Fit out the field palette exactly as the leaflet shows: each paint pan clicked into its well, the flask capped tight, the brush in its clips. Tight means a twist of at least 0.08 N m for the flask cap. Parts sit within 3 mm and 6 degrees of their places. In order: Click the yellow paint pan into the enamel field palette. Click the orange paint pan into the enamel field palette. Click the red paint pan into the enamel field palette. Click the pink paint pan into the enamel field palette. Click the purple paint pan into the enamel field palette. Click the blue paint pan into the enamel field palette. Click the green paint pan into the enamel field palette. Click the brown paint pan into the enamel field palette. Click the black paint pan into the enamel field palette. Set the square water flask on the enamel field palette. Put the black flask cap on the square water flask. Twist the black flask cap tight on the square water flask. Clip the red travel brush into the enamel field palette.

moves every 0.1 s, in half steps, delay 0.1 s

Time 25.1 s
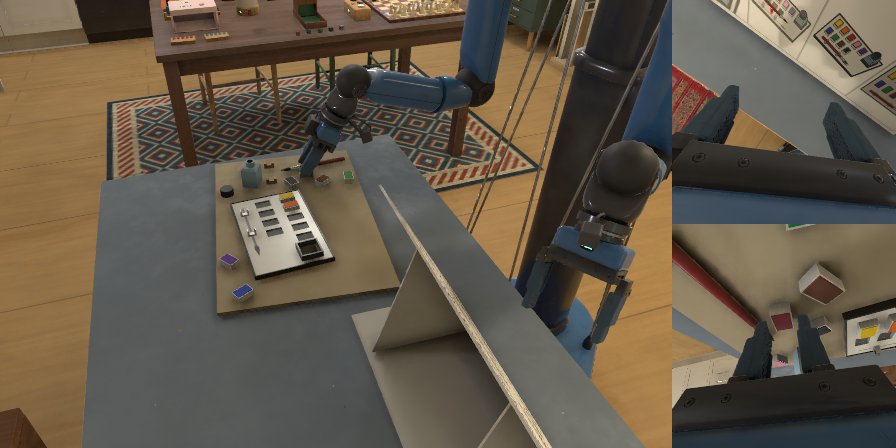C539 R477667511451587493514500401031e578632547 L581650379471587460431511572094e640632462

R498502499
hold
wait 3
R502500501500500500469
hold
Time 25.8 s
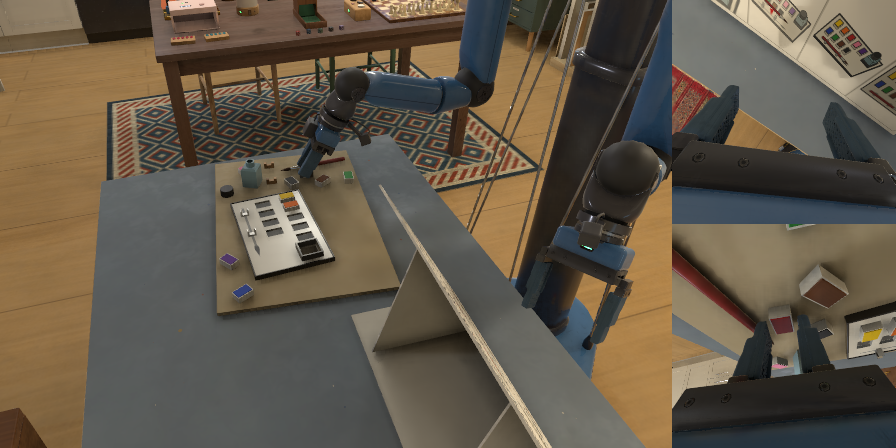C539 R477669511451587493514500401031e577632547 L581650378471587460431511572094e640632462

hold
hold
hold
hold
R498486499
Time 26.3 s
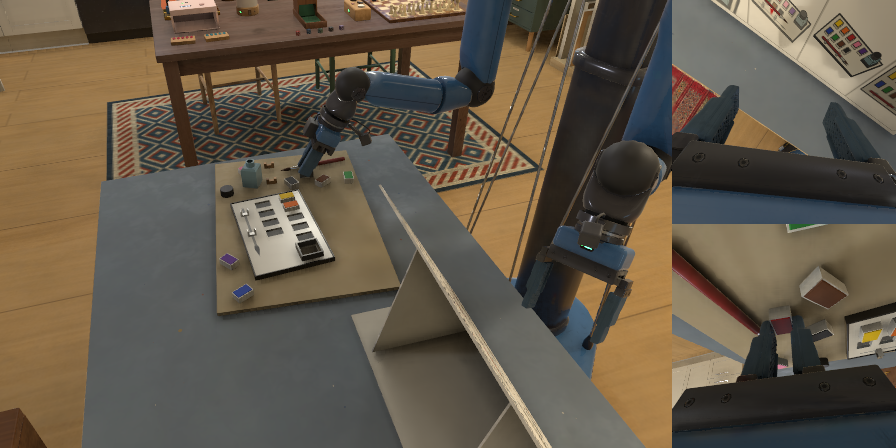C539 R477669511451587493514500401020e578632547 L581650378471587460431511572094e640632462

R499464497
R500454477500496500500
R497458442500490500500
R493472417500488500500
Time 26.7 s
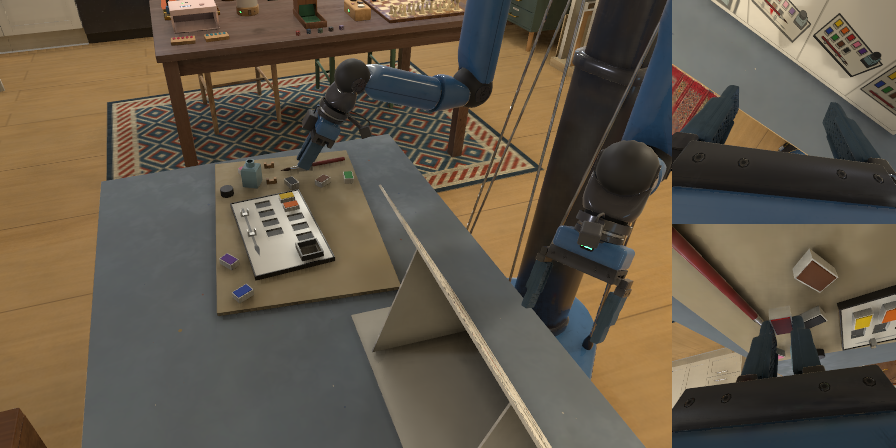C539 R477662509451587492515500401020e575632546 L581650379471587459431511572094e640632462

R496490405501486498500
R496498399500484500500
R496498399498484499500
R494502402498486499500
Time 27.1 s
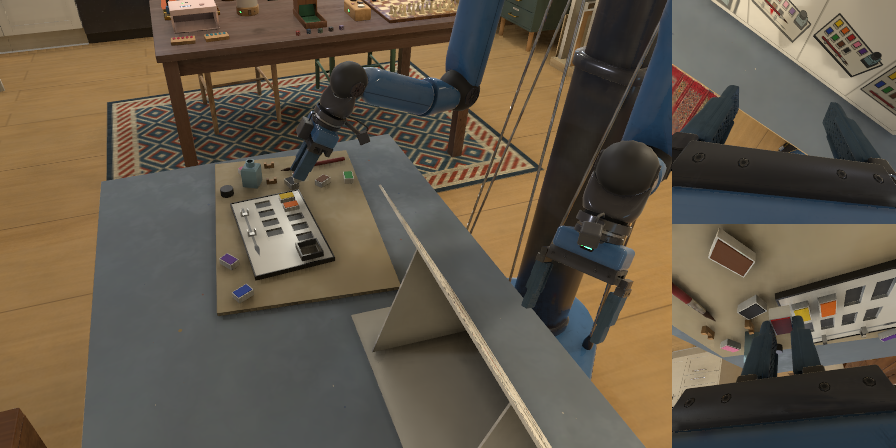C539 R475659488452587488526501403020e566631539 L581650378471587460431511572094e640632462

R495508407500486500500
R498518429500488500500
R498530463
R500528489
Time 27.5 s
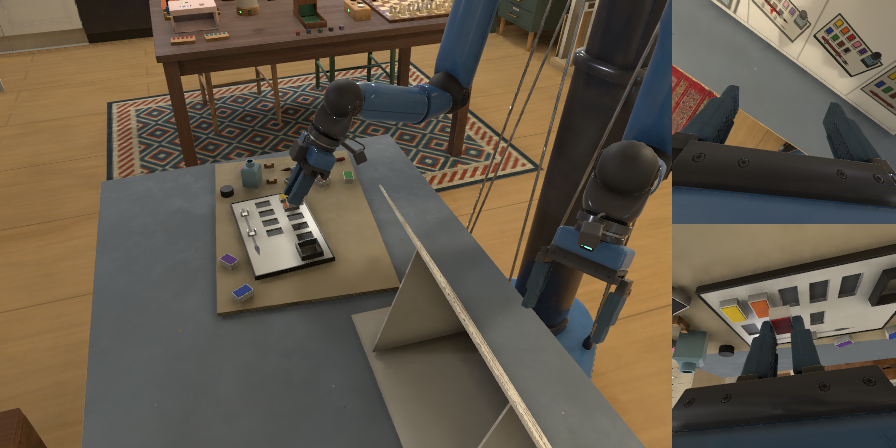C539 R474661469454587484535501406020e559628531 L581650378471587460431511572094e640632462

R501512498
hold
hold
hold
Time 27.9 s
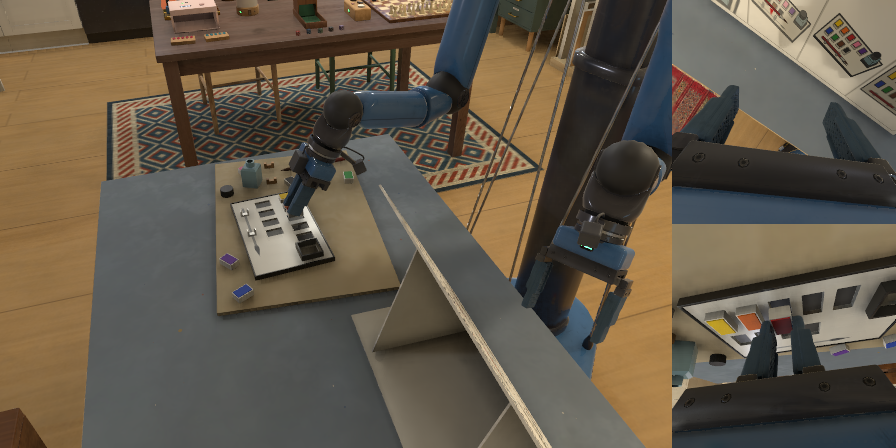C539 R474665467454587483536500407020e559628530 L581650379471587459431511572094e640632462

R502504501
R502508501
R502510501
R500512500
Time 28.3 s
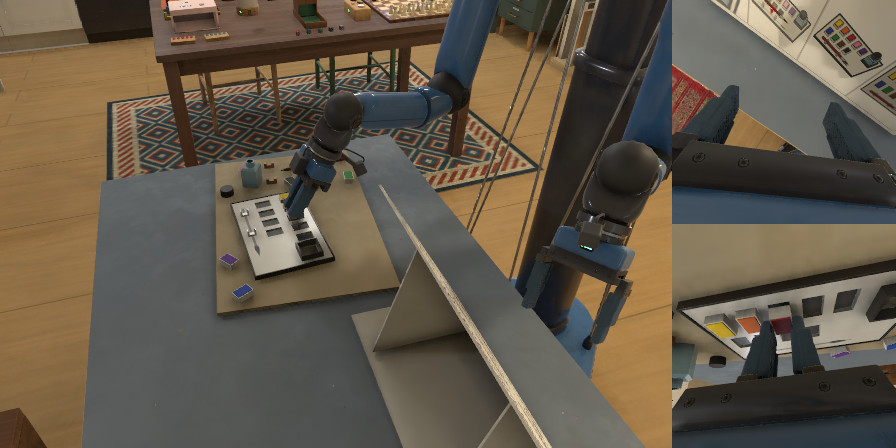C539 R474666467454587483536500407020e559628531 L581650378471587460431511572094e640632462

R500518500
R499520502
R501526503500500500500
R501532503
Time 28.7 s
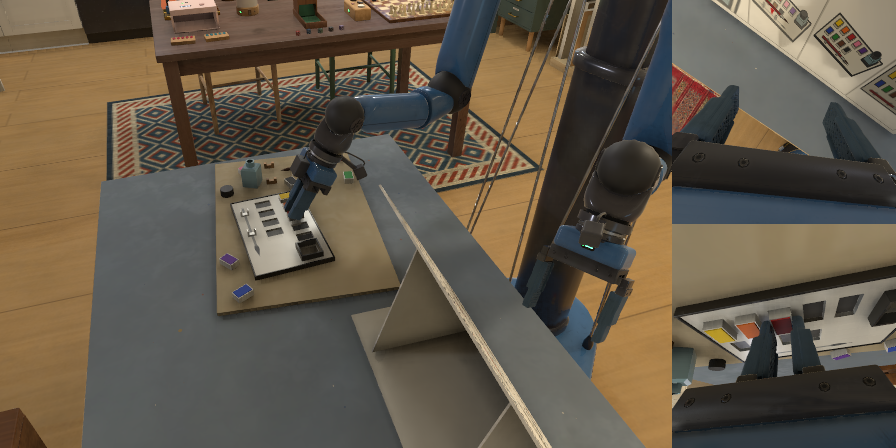C539 R474667467453586482536500407020e560628531 L582649379471587459431511572094e640631462

hold
hold
R499516502
R499504502
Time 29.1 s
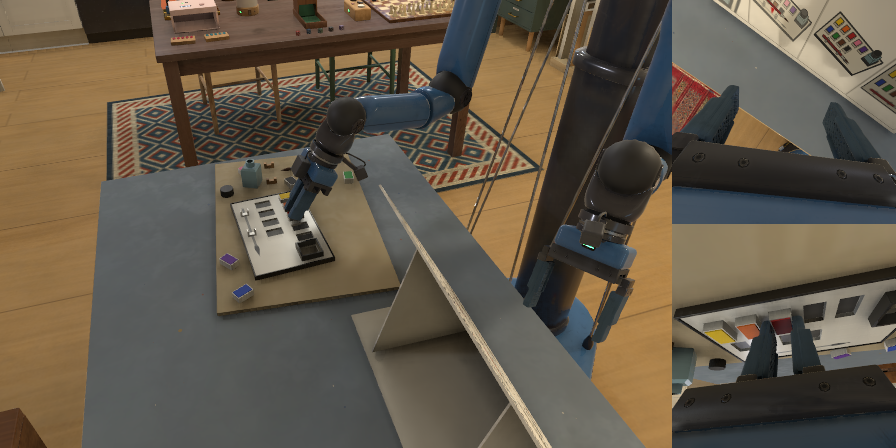C539 R474668467452586482536500407020e560629531 L582650379471587459431511572094e640631462

R500500500
hold
hold
hold
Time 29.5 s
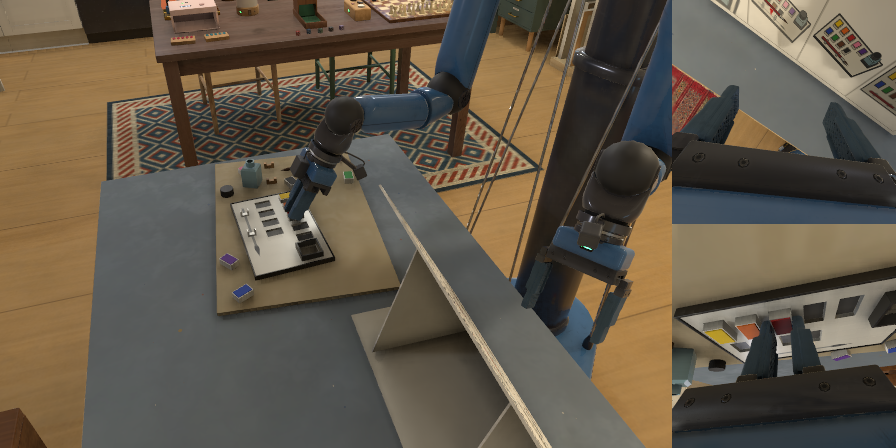C539 R474668467453587482536500407020e560629531 L581650378471587460431511572094e640632462

R500500500500500500510
R500500500500500500505
hold
hold
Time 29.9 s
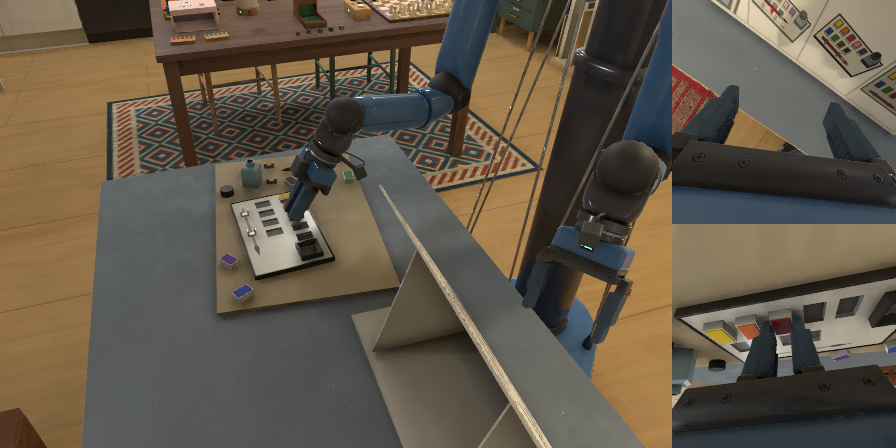C539 R474668467453587482536500407020e560629531 L581650378471587460431511572094e640632462

hold
hold
R501496503
R501476503
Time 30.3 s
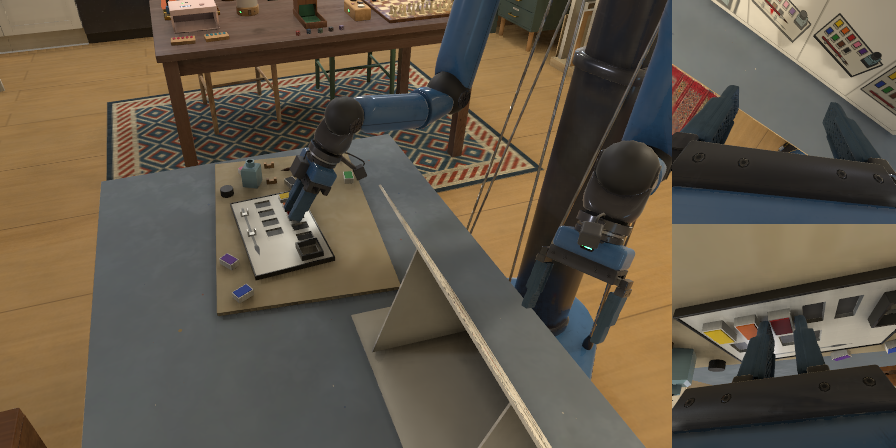C539 R474668467453587482536500407025e560629531 L581650378471587460431511572094e640632462

R496454505
R484436520500496500500
R474432537501492498500
R460454558501490498500
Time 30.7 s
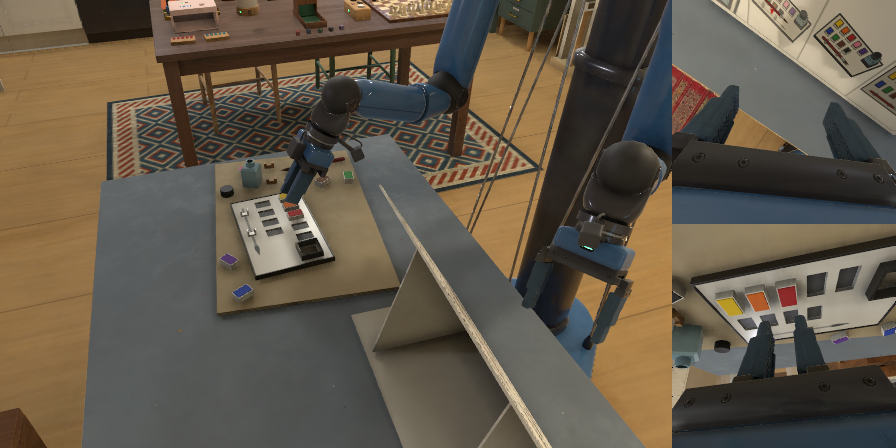C539 R473659469454587482537500407025e559628531 L581650378471587460431511572094e640632462

R450480574500486500500
R446494581500486500500
R446498581500486500500
R447500579500486500500
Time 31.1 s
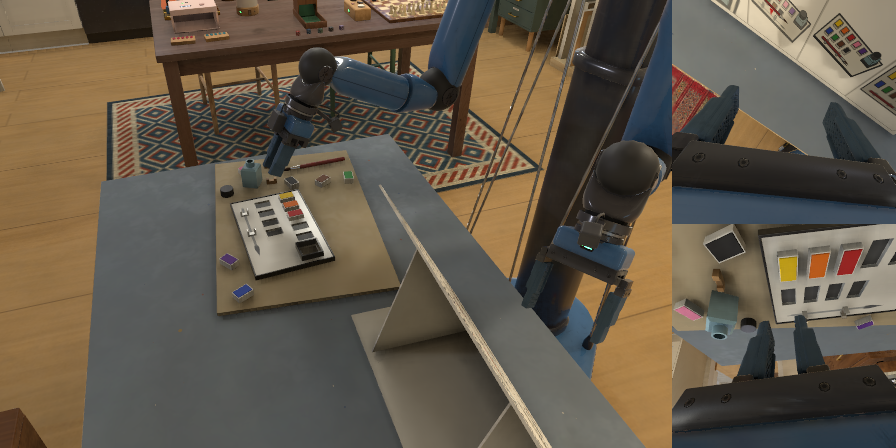C539 R461652487457587477547500412025e554628534 L581650379471587460431511572094e640632462

R447500579502486501500
R447500579502484501500
R448504579500486500500
R454518571499488502500
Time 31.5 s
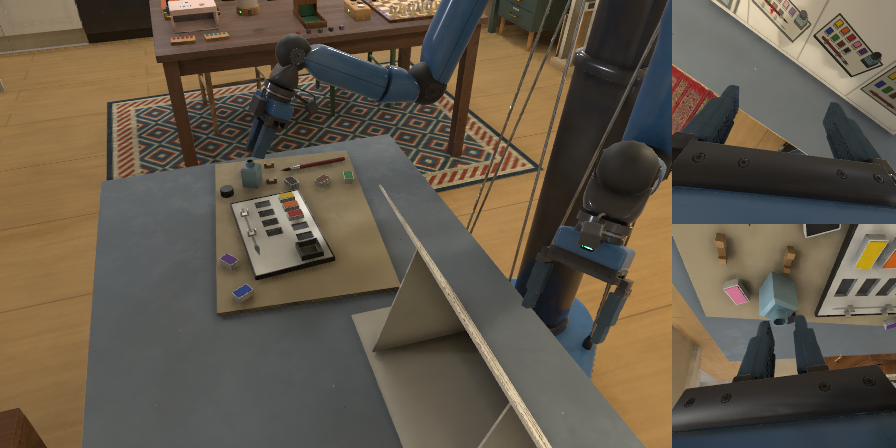C539 R449652504460587472557500418025e548626539 L581650378471587460431511572094e640632462

R463534557499490502500
R478540532
R492538512500498500500
R499522502
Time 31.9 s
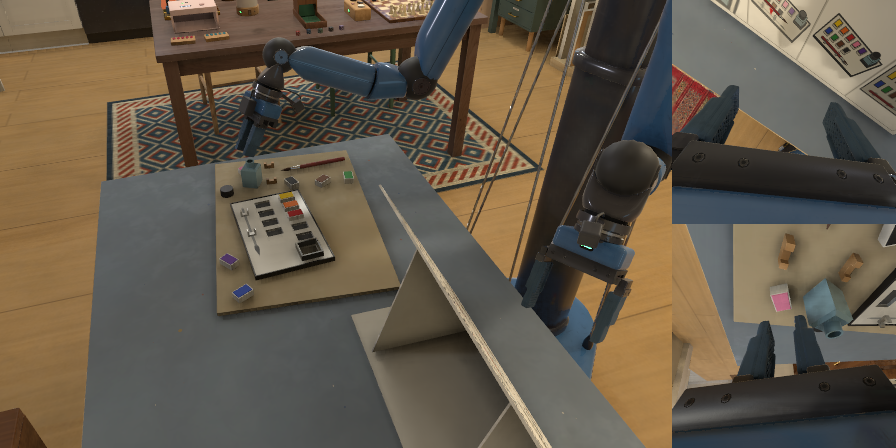C539 R443660515461587469562499422025e543625543 L581650379471587460431511572094e640632462

hold
hold
R502500501
hold
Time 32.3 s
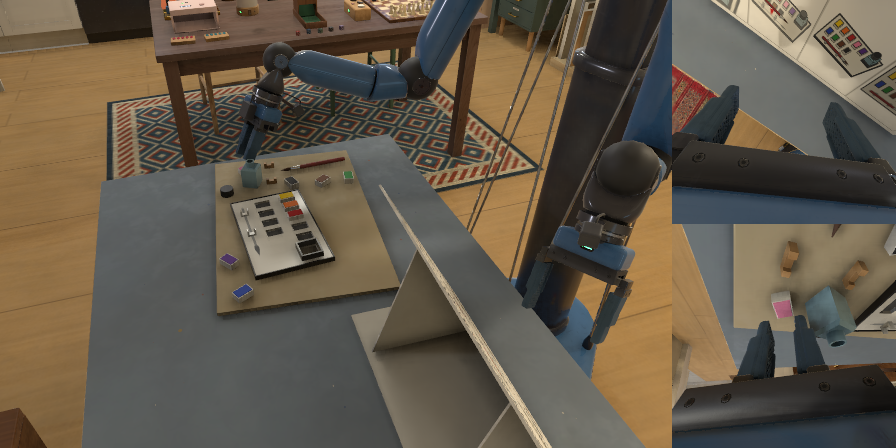C539 R443661515461587469563500422025e543625543 L581650378471587460431511572094e640632462

hold
R496516494500500500503
R493534489
R493532491
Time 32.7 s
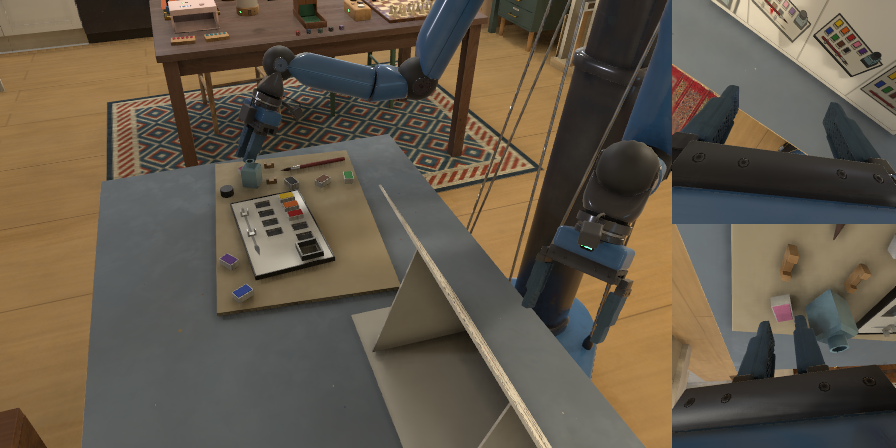C539 R442664514461587469563500422026e543625543 L581650379471587460431511572094e640632462

R494522494
R497510497
hold
hold
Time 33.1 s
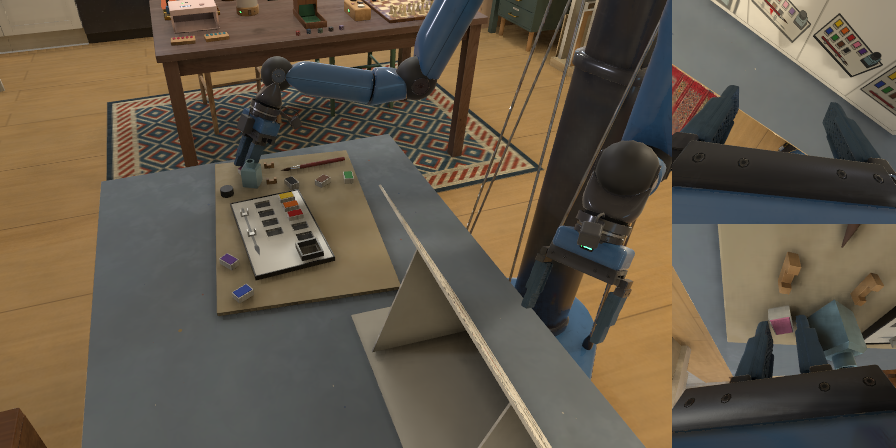C539 R441668513461587469563500422028e543625542 L581650378471587460431511572094e640632462

hold
R500500500500500500472
hold
hold
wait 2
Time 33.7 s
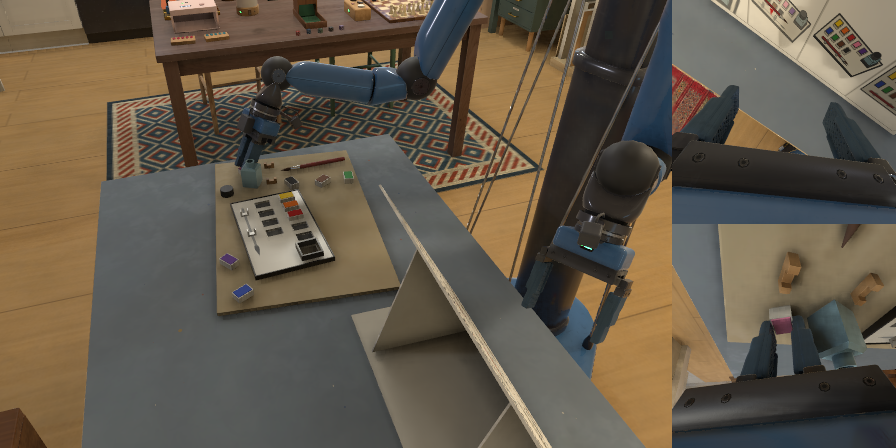C539 R441668513461587469563500422020e543625542 L581650378471587460431511572094e640632462

hold
R500494500
R500472500
R501444496
R510422484500502500500
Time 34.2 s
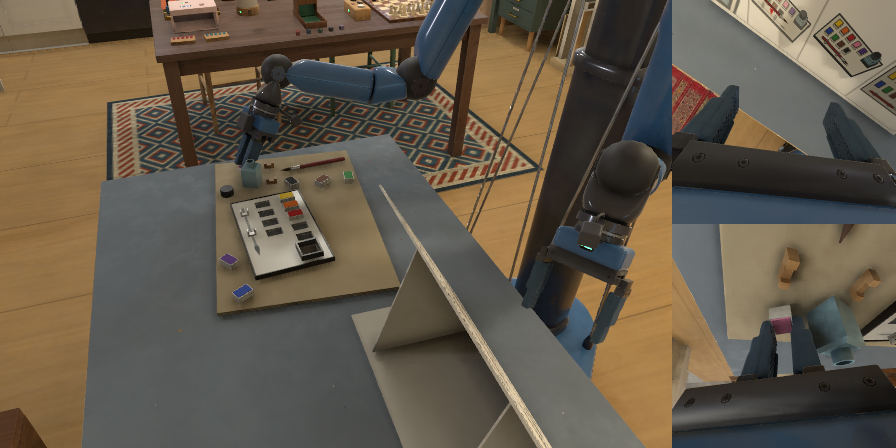C539 R441666513461587469562500422020e542625542 L581650378471587460431511572094e640632462

R522412468500506500500
R538426448501508498500
R549450428501510498500
R557474418500514500500
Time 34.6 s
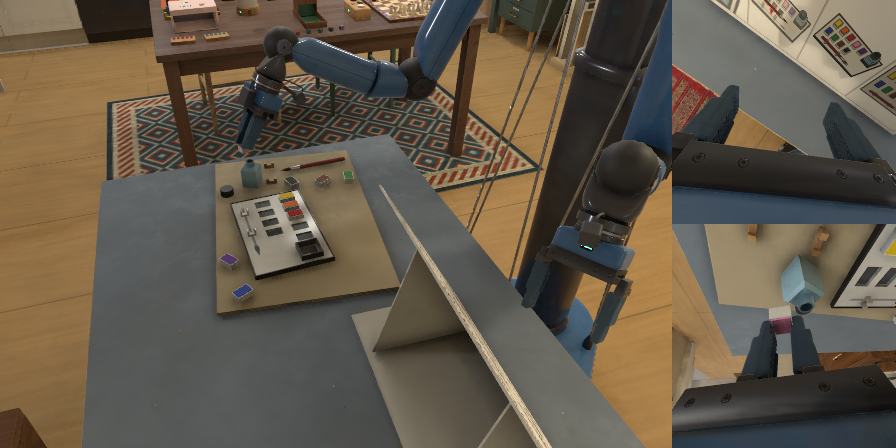C539 R446649506460587470559500419020e543625539 L581650379471587459431511572094e640632462

R560490415500514500500
R561498413500514500500
R561500413500514500500
R561502413500514500500
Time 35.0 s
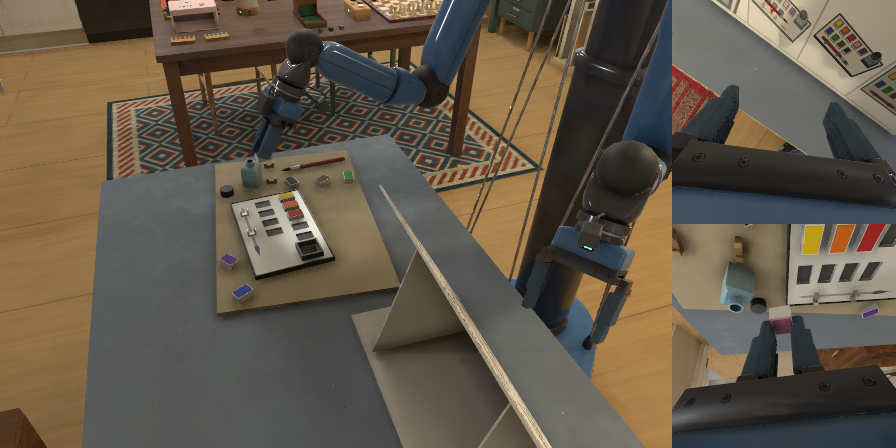C539 R457645490457587475551500414020e550626533 L581650378471587460431511572094e640632462

R558504415498514499500
R554518419498512499500
R549536428500510500500
R538558448500508500500
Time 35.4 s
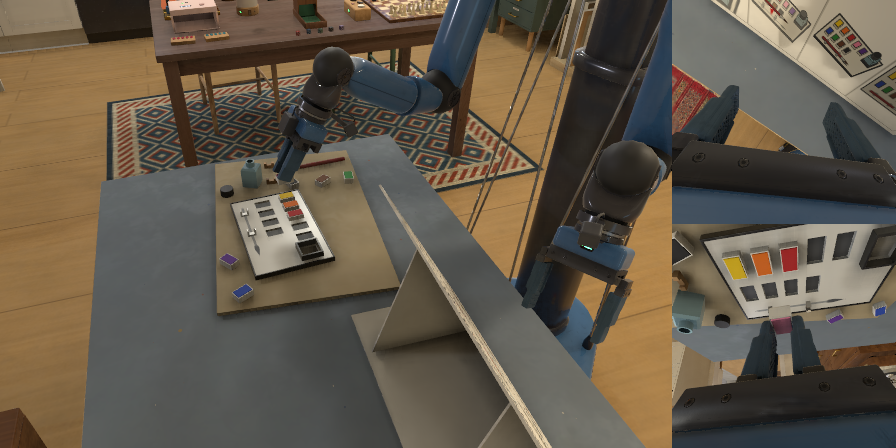C539 R472647468455587480540500409020e554627528 L581650378471587460431511572094e640632462

R525572466498506499500
R512566483
R506550496
R502528501500500500500
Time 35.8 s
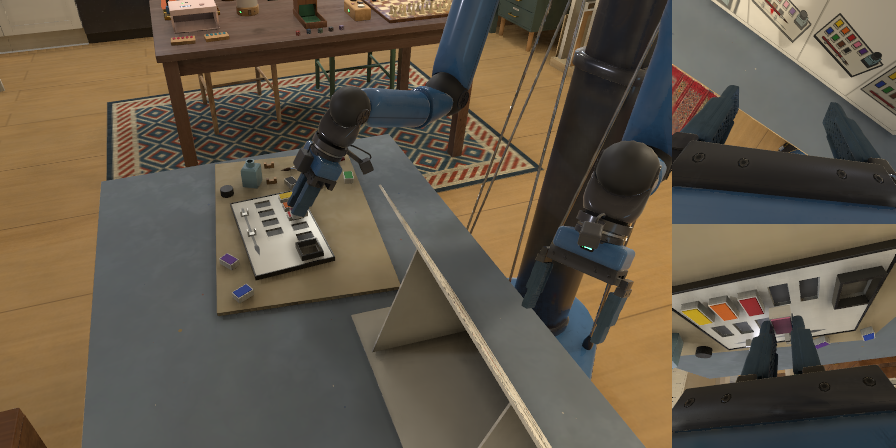C539 R477661459454587482536500407020e558627527 L581650378471587460431511572094e640632462

hold
hold
hold
hold
hold
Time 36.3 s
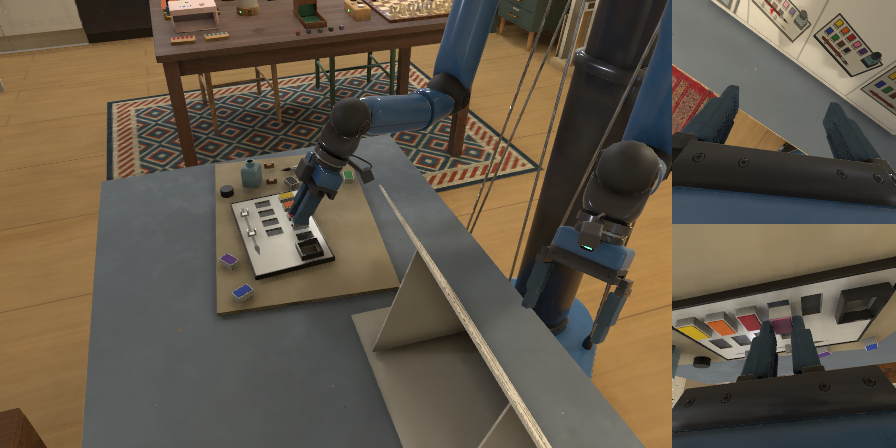C539 R478665459454587482536500407020e559628527 L581650378471587460431511572094e640632462

hold
R499498502
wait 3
R500504500500498500500
R498508499
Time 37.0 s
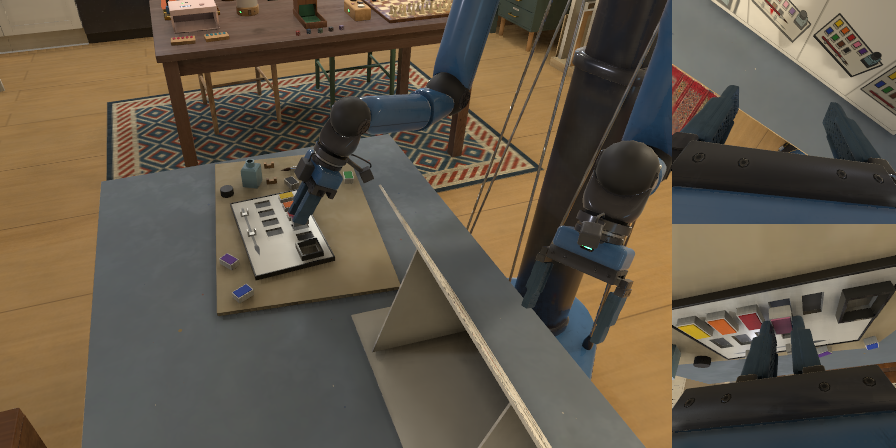C539 R478664460454587482536500407020e559628527 L581650378471587460431511572094e640632462

R498512499
R500514500
R502518501
R500520500
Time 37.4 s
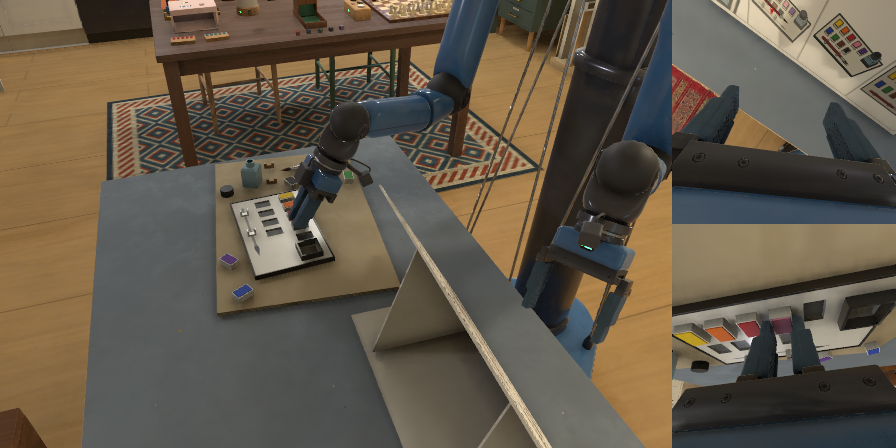C539 R477667460454587482537500407020e559628528 L581650378471587460431511572094e640632462

R502526501
R500532500
R500532500
R499530502
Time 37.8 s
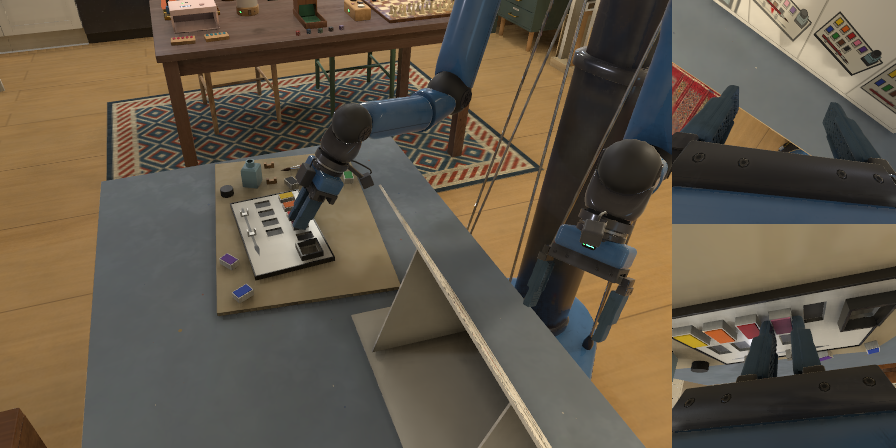C539 R477667459452586481536500407020e559628528 L582649379471587459431511572094e640631462

R499516502501498496500
R499504502
R500500500
hold
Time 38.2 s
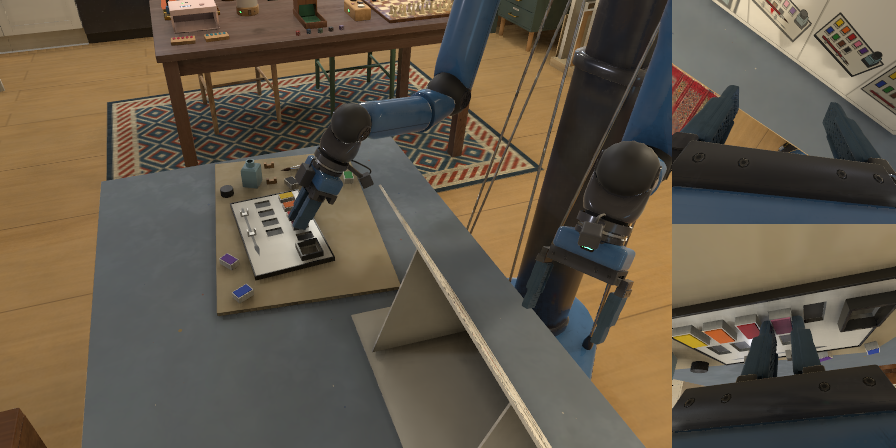C539 R477668459453586481537500407020e559628528 L581650378471587460431511572094e640632462

hold
hold
R500500500500500500510
R500500500500500500505
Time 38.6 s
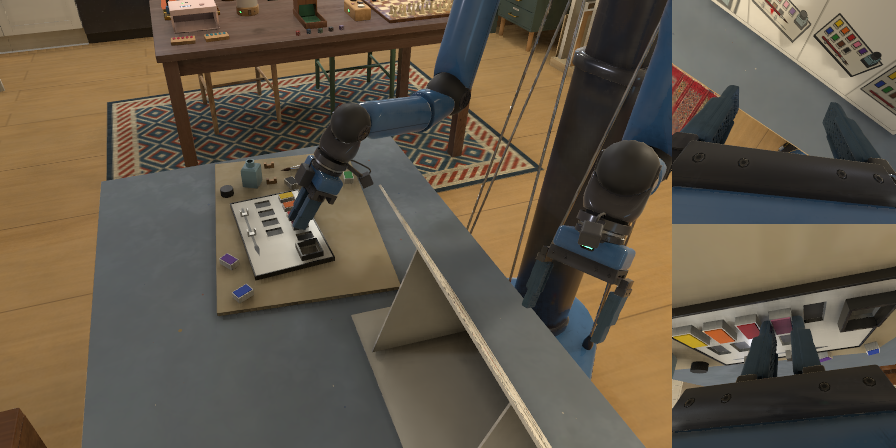C539 R477668459453586482537500407020e559628528 L581650378471587459431511572094e640632462

hold
hold
hold
hold
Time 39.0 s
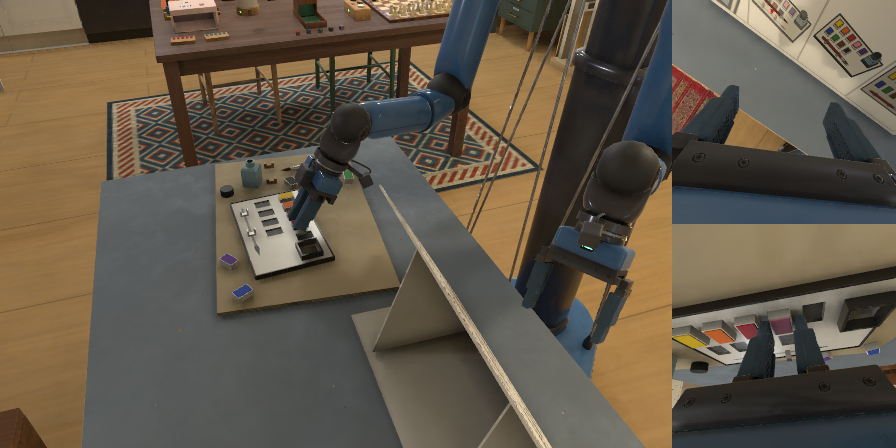C539 R477668459453586482537500407025e559628528 L581650378471587460431511572094e640632462

R502496501
R502476501
R500458500
R500468500
hold
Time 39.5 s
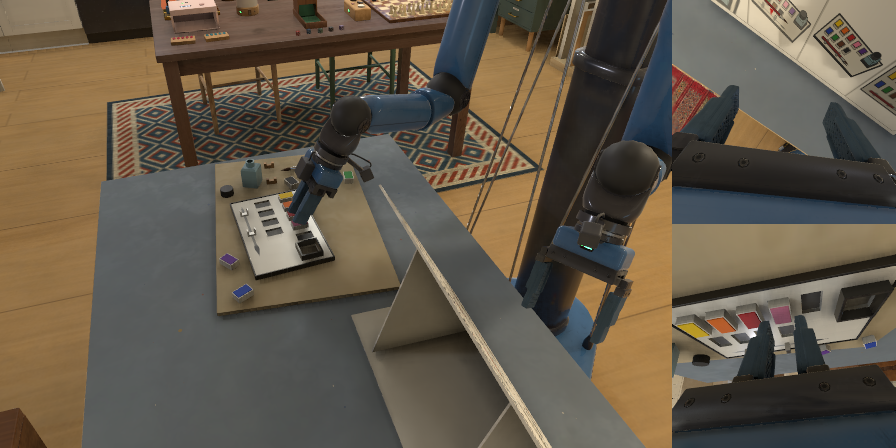C539 R477663460453586481537500407025e559628527 L581650378471587460431511572094e640632462

hold
hold
R481498483501490498521
R460496464501478498500
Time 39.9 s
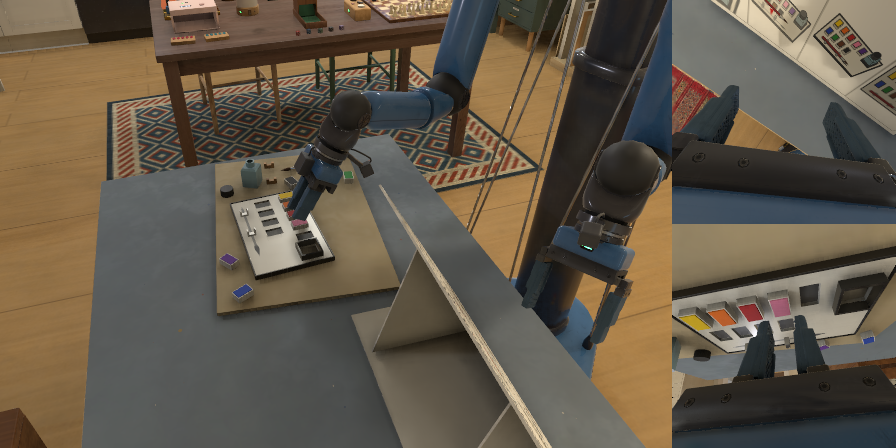C539 R477662459454587481538500407025e559628527 L581650379471587460431511572094e640632462

R445494453500470500500
R437494446497466501500
R434494440497464501500
R433494442497462503500
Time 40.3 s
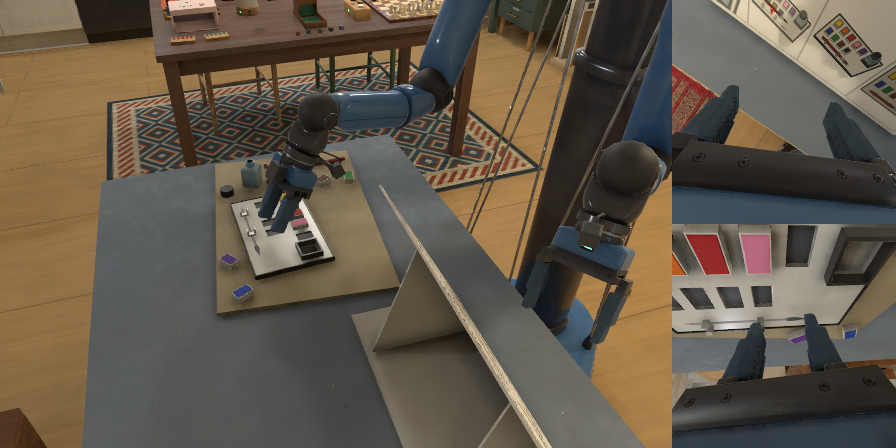C539 R466660450459587472556500417044e548622520 L581650378471587460431511572094e640632462

R435492443496462505500
R438492446496466505500
R453504458497476503500
R471514475497484503500
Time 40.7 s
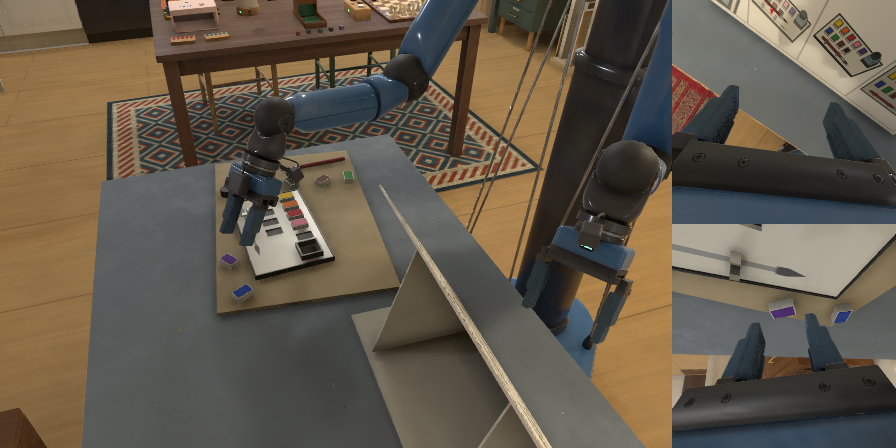C539 R451659437466585460576500435046e533612511 L581650378471587459431511572094e640632462

R489512490
R499502497
hold
hold
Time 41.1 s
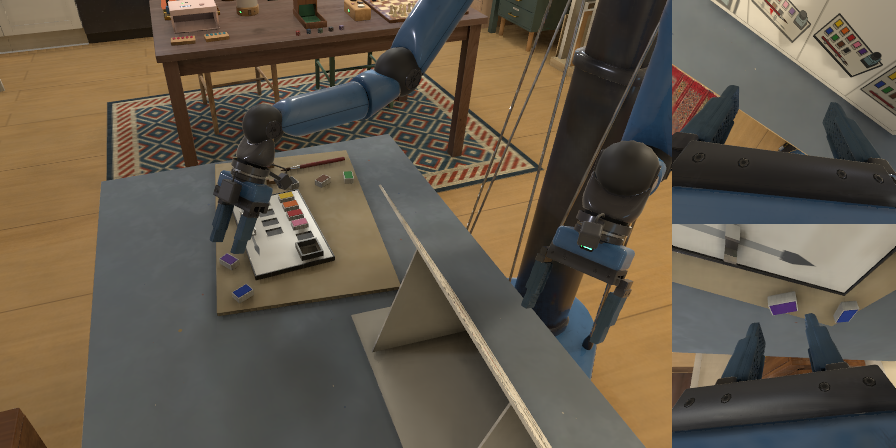C539 R447661433468584456581500441046e529608509 L581650378471587460431511572094e640632462

hold
hold
R500502500
hold
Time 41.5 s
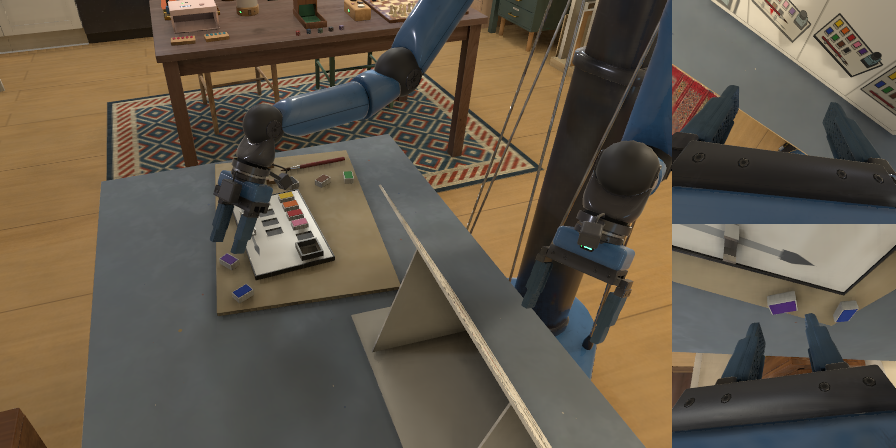C539 R447661433468584456581500441046e529608509 L581650378471587460431511572094e640632462

R501500498
hold
hold
hold
R498516495500498500500
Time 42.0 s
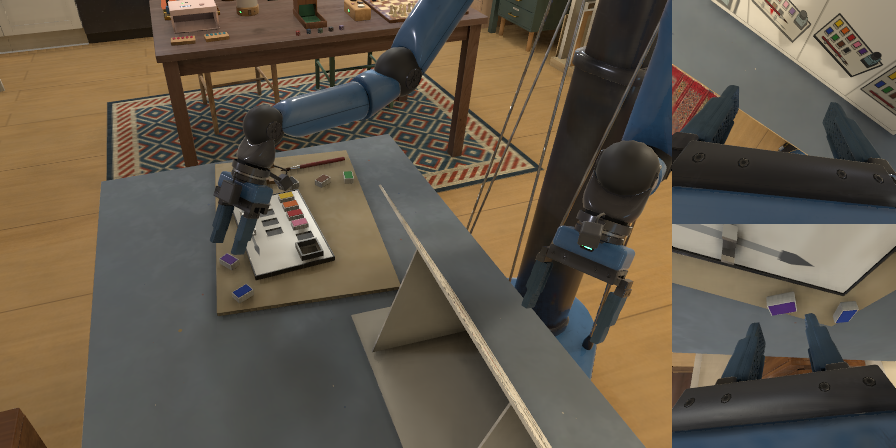C539 R447662433468584456581500441046e529607509 L581650378471587460431511572094e640632462

R497532490
R497530490500498500500
R496522494
hold
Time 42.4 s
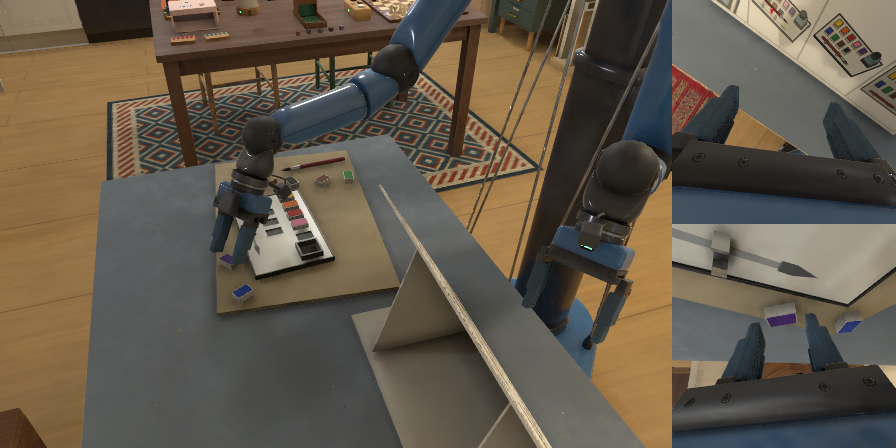C539 R447666432468584456581500442046e527605507 L581650379471587460431511572094e640632462

R502502501
hold
hold
R500500500500500500460
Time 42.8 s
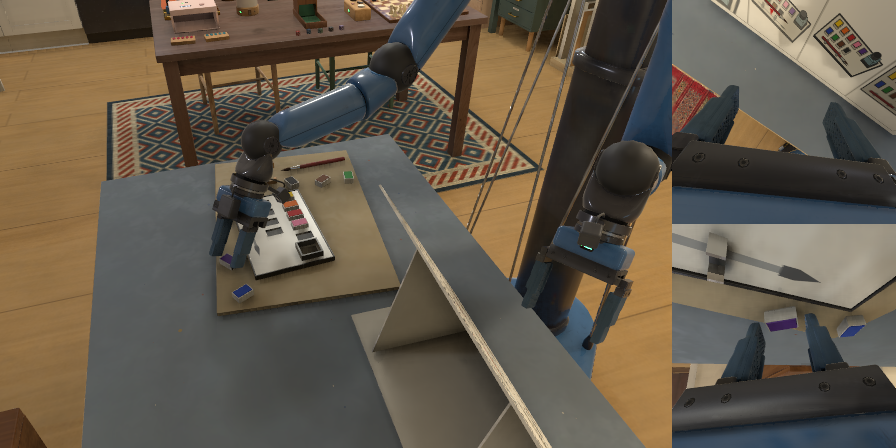C539 R447668431468584456582500442046e526604506 L581650378471587460431511572094e640632462

R500500500500500500460
R500500500500500500460
hold
R500498500500500500469
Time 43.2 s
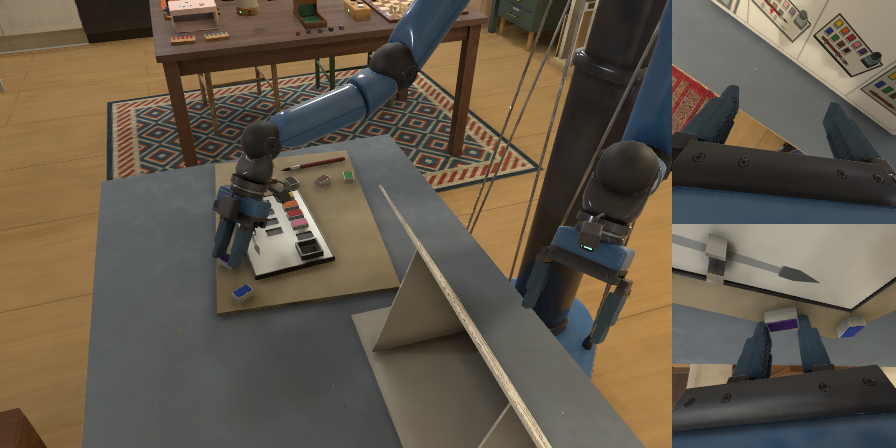C539 R447668431468584456582500442031e526604506 L581650378471587460431511572094e640632462

hold
R500496500
R502474501500498500500
R509454505503492499500
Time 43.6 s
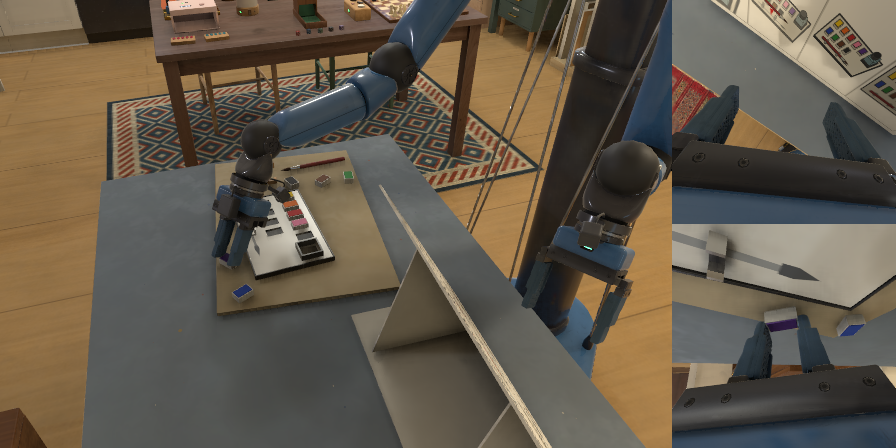C539 R447667431469584456582500442031e526604506 L581650378471587460431511572094e640632462

R536454519505472498500
R564466534508452496500
R578484543508440496500
R582496544506436496500
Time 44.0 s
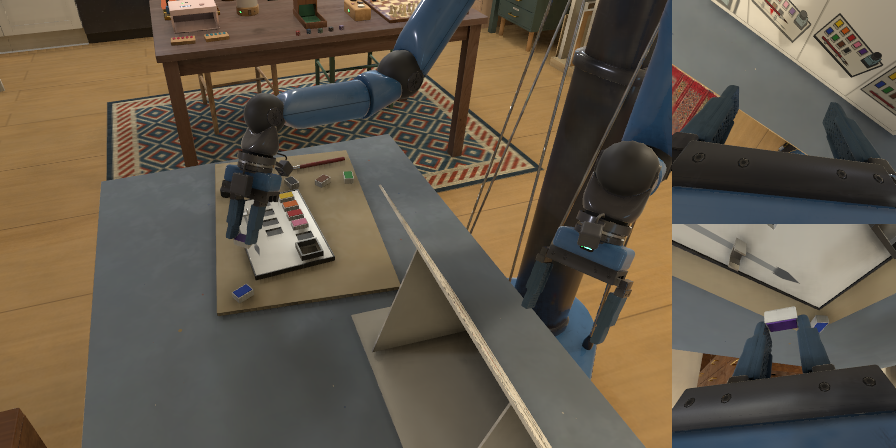C539 R456658436482586453594501465031e530610511 L581650378471587460431511572094e640632462

R582502544501434496500
R582502544497434497500
R581506541492438497500
R573514539491444497500
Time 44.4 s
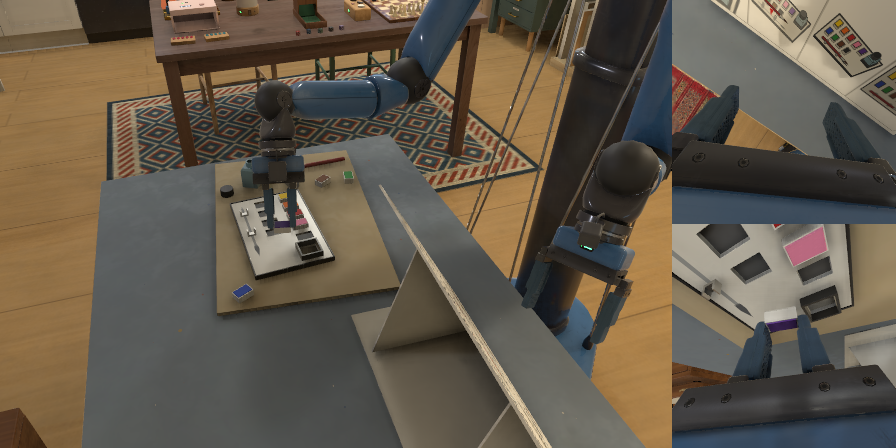C539 R475658446507586450599500514031e536616519 L581650378471587460431511572094e640632462

R546526525492462497500
R519532511496484499500
R505522504
hold
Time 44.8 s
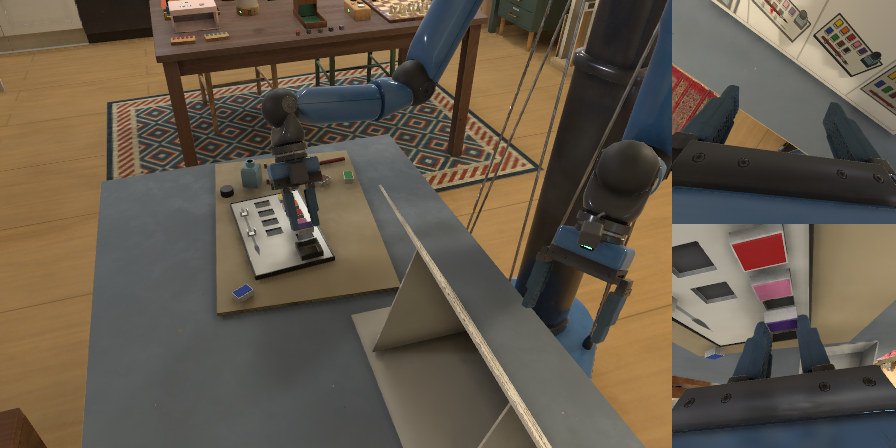C539 R483664450520584449593500536031e539620523 L581650379471587460431511572094e640632462

hold
hold
hold
hold
R500498500
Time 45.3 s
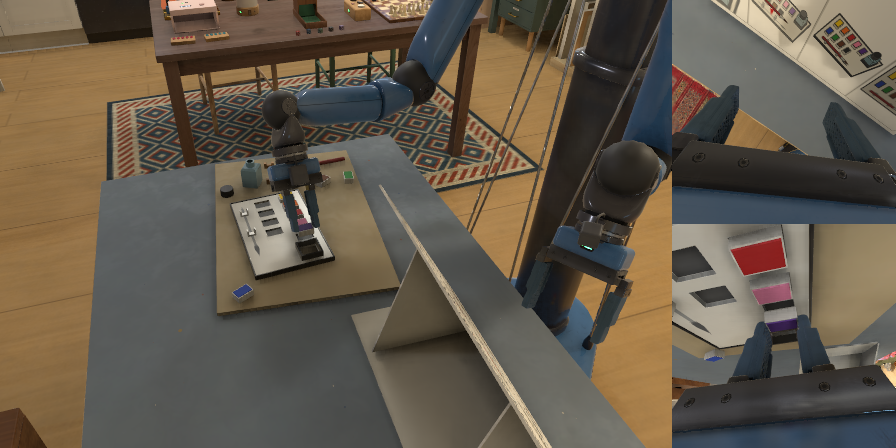C539 R483664450520584449593500536031e539620523 L581650378471587460431511572094e640632462

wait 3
R500504500
R498510499
R498512499
R500514500
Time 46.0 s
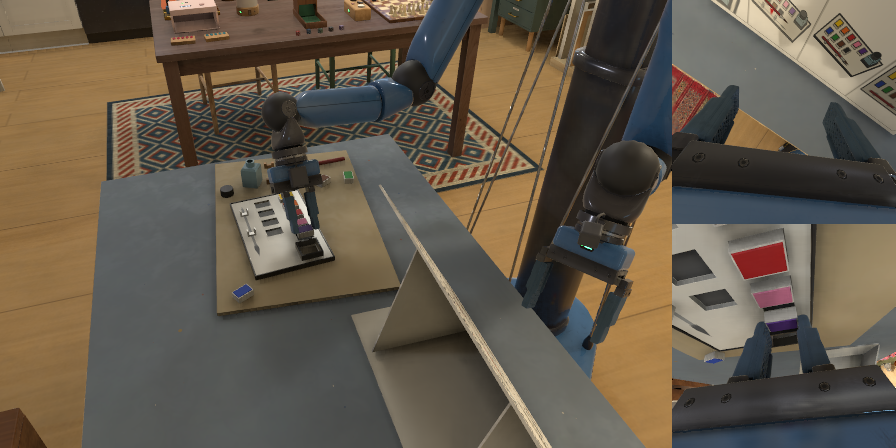C539 R483665450520584449593500536031e539620523 L581650378471587460431511572094e640632462

R499518502
R502520501
R501526503
R502532501
